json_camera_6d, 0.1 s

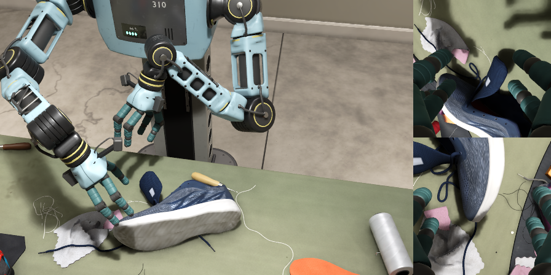R -189 134 1034, 51 70 51, 22 46 -86, 100, tips 18 -58 131, 19 58 131, -19 58 131, -19 -58 131. L -175 -5 1167, -32 86 40, 61 -14 78, 60, tips 19 38 131, 19 -38 131, -19 -38 131, -19 38 131. Camera 967, -2 -71 -70
{"right": {"position": [-0.189, 0.134, 1.034], "rotation": [0.833, -0.548, -0.080, 0.224, 0.465, -0.857], "gripper": 0.100, "thumb": [0.018, -0.058, 0.131], "index": [0.019, 0.058, 0.131], "middle": [-0.019, 0.058, 0.131], "ring": [-0.019, -0.058, 0.131]}, "left": {"position": [-0.175, -0.005, 1.167], "rotation": [-0.728, -0.491, 0.479, 0.607, -0.136, 0.783], "gripper": 0.060, "thumb": [0.019, 0.038, 0.131], "index": [0.019, -0.038, 0.131], "middle": [-0.019, -0.038, 0.131], "ring": [-0.019, 0.038, 0.131]}}

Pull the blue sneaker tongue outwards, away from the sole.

{"right": {"position": [-0.200, 0.112, 1.016], "rotation": [0.832, -0.549, -0.080, 0.227, 0.468, -0.854], "gripper": 0.101, "thumb": [0.018, -0.059, 0.131], "index": [0.019, 0.059, 0.130], "middle": [-0.019, 0.058, 0.130], "ring": [-0.019, -0.059, 0.130]}, "left": {"position": [-0.175, -0.015, 1.160], "rotation": [-0.727, -0.494, 0.476, 0.608, -0.140, 0.782], "gripper": 0.060, "thumb": [0.019, 0.038, 0.131], "index": [0.019, -0.038, 0.131], "middle": [-0.019, -0.038, 0.130], "ring": [-0.019, 0.038, 0.131]}}
